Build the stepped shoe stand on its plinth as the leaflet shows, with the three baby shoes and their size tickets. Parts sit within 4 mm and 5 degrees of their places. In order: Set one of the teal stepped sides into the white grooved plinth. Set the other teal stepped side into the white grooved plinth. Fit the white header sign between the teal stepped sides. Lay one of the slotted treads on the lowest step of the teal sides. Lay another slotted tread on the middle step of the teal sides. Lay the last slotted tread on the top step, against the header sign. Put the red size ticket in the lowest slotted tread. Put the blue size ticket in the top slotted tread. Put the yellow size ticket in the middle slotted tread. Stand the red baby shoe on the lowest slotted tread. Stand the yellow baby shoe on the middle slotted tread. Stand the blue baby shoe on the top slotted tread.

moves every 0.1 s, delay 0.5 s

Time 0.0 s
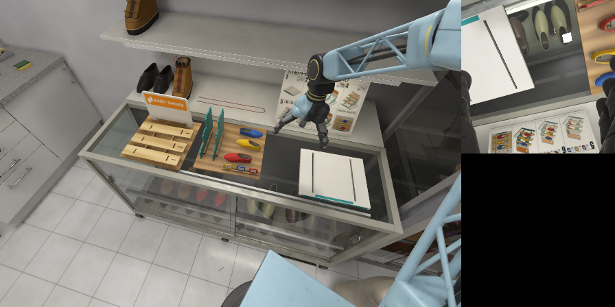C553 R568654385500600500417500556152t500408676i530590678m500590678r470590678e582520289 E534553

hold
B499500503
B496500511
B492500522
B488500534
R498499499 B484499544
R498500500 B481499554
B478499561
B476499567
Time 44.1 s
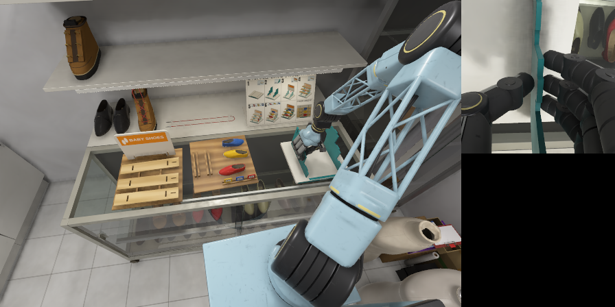C553 R593718412491600499402491485009t500482676i530514678m500514678r470514678e604551350 E488553

hold
hold
R500490500t500499500i500501500m500501500r500501500
R500477500
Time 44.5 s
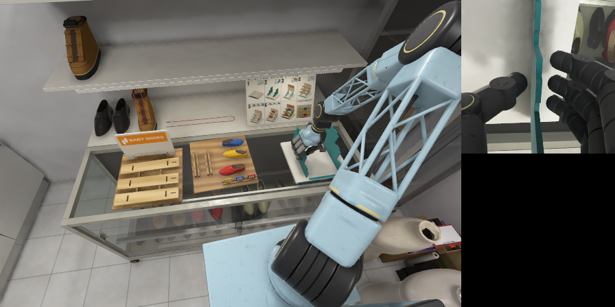C553 R593718412491600499402491485024t500475676i530522678m500522678r470522678e604551350 E488553

R500463499
R498455499i500501500m500501500
R489452500500501500500
R478457500499503500500
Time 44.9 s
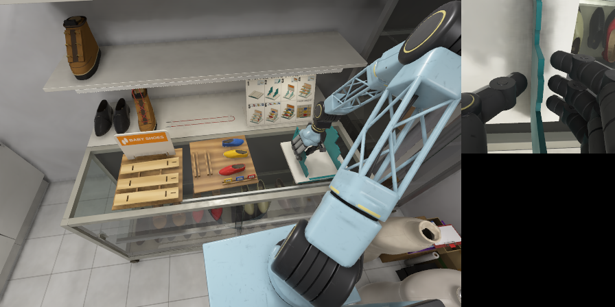C553 R593718412491600499402491485024t500475676i530522678m500522678r470522678e604551350 E488553

R462473501499505500500
R450488502499507500500
R443496502499509500500
R442496502500509500500
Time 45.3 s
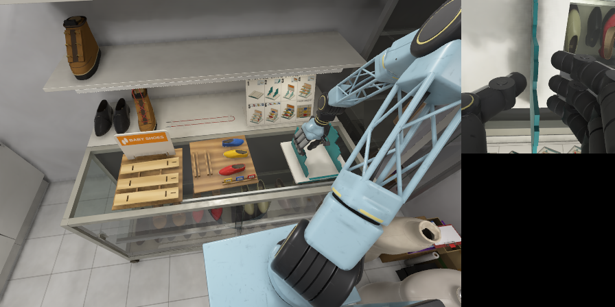C553 R593705412491600500402491485026t500474676i530523678m500523678r470523678e602542342 E488553

R442495501500510500500
R443495501499510500500
R443495502499511500500
R443495501500511501500
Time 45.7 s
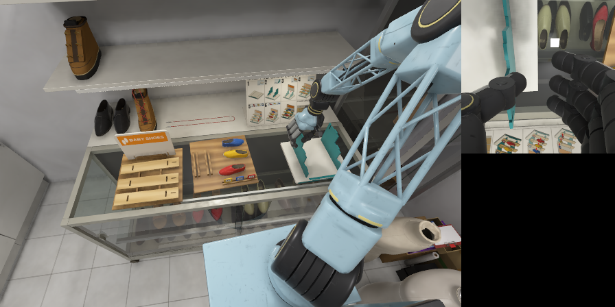C553 R579692412491600500401491492026t500474676i530523678m500523678r470523678e591533339 E488553

R443494501500512501500
R443494501499512500500
R443494502499512500500
R442495502500513500500
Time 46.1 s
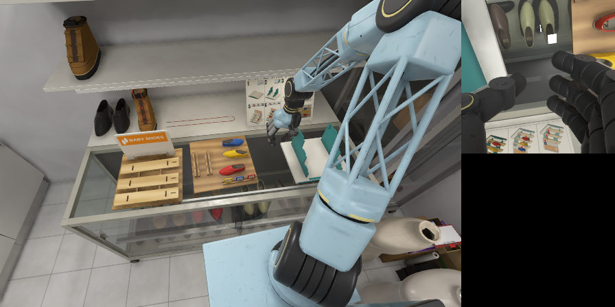C553 R555690413492600500401492506026t500474676i530524678m500524678r470523678e576529343 E488553

R443494501500513500500
R443494501499513501500
R443494501499513501500
R443495501500514500500
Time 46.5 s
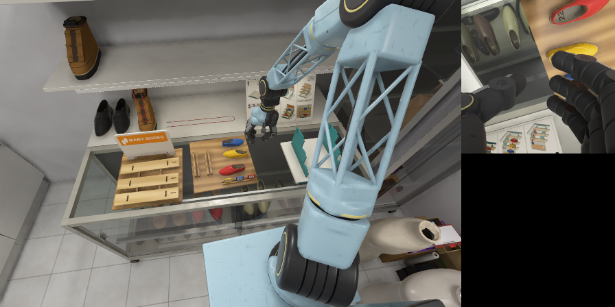C553 R531688414492600501403492523026t500474676i530524678m500524678r470523678e560527346 E488553

R443494501500514500500
R443495501499513501500
R444495502499513501500
R444494502500514501500
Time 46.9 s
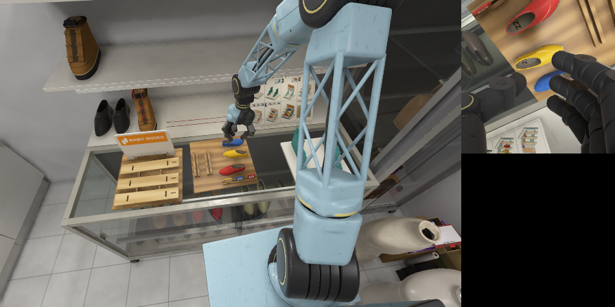C553 R507686415492600502409492542026t500474676i530524678m500524678r470523678e544527347 E488553

R442494501500514500500
R442495500500514500500
R444496502500513501500
R444495502500513501500
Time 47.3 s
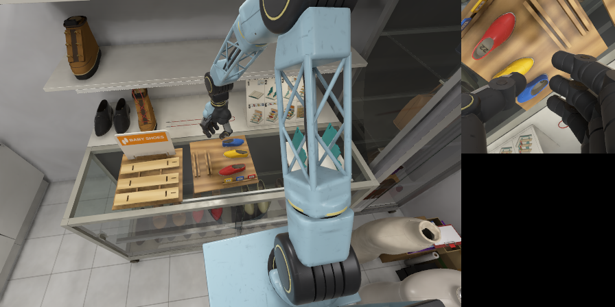C553 R483683416493600502420493559026t500474676i530524678m500524678r470523678e528528347 E488553

R443495501499513501500
R442495501500513501500
R443496501500512501500
R443496501500512501500
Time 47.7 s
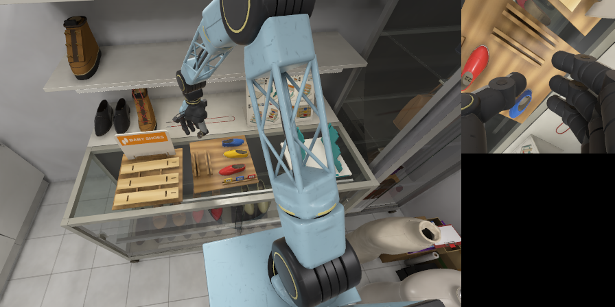C553 R459681416494600503433494574026t500474676i530524678m500524678r470523678e512531347 E488553

R444497502500512501500
R443497502500511501500
R443498501500511501500
R443498501500510501500
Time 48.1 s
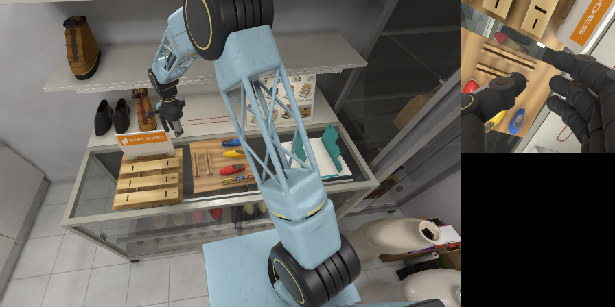C553 R435680417493600503449494586026t500474676i530524678m500524678r470523678e498537346 E488553

R443500501500510501500
R444501502500509501500
R447503501500508501500
R453504501501507501500
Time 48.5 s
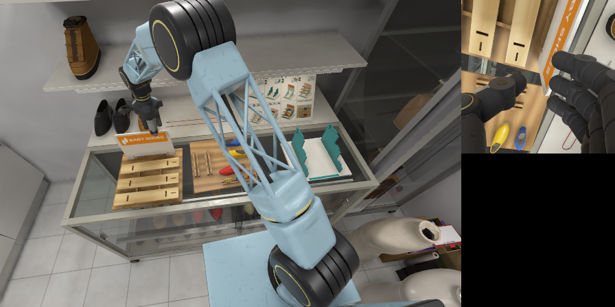C553 R411678418494600503465494593026t500474676i530524678m500524678r470523678e483546345 E488553

R464505501501505501500
R476504500500503501500
R488502501
hold
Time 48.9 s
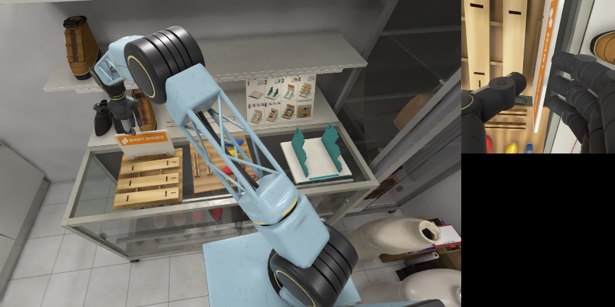C553 R387678419494600504479495598026t500474676i530524678m500524678r470523678e468559345 E488553

R500499500501500500500
hold
hold
R501509501
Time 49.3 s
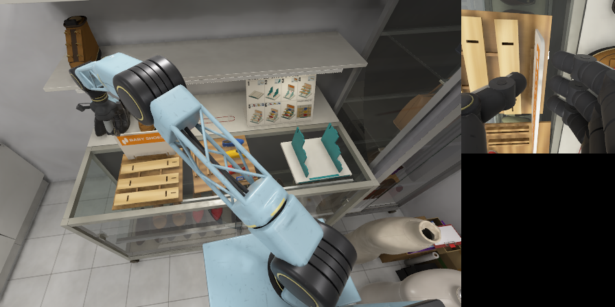C553 R371680420494600504487495599026t500474676i530524678m500524678r470523678e459572345 E488553

R501519502
R501530503
R501533503
R501531502501501500500
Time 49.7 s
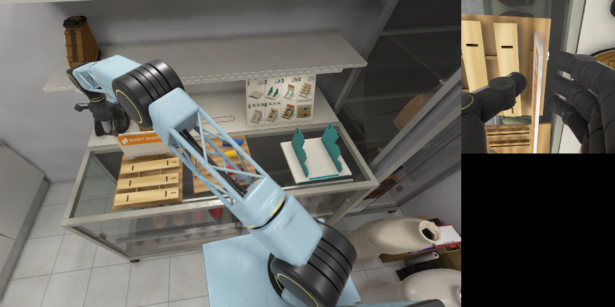C553 R370680420494600505487494599026t500474676i530524678m500524678r470523678e457573345 E488553

R501525501
R500520500
R501516500
R501508501
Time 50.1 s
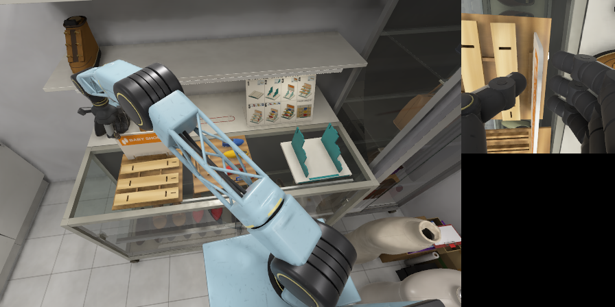C553 R370687420494600505487495599026t500474676i530524678m500524678r470523678e457577346 E488553

R501503500
hold
hold
Rt500501500i500498500m500498500r500498500
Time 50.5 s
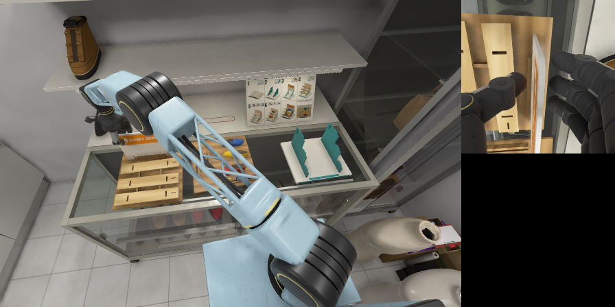C553 R370699421494600505488494599026t500474676i530524678m500524678r470523678e455583347 E488553

Rt500505500i500495500m500495500r500495500
Rm500495500r500495500
Ri500495500m500495500r500494500
Rt500505500i500495500m500495500r500494500
Ri500495500m500495500r500494500
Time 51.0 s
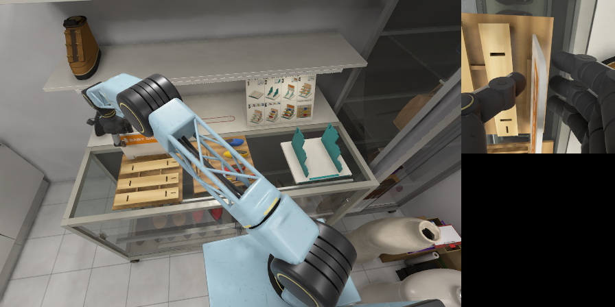C553 R370701421494600506488494599026t500474676i530524678m500524678r470523678e454584348 E488553

Rt500504500i500495500m500494500r500494500
Rt500504500i500495500m500494500r500494500
Rt500504500i500495500m500494500r500494500
Rt500504500i500495500m500494500r500495500
